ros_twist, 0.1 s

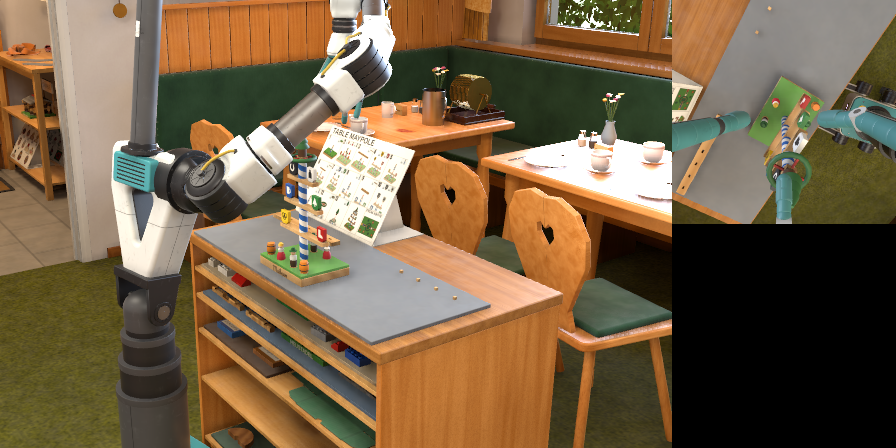R 550 -96 1192, -2 1 -100, -98 19 2, 70, tips 0 -41 200, 36 20 199, -35 20 200. Base. Camera -987 -1546 1628, 68 66 -32, 69 -72 0

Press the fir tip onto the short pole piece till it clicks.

finished: true
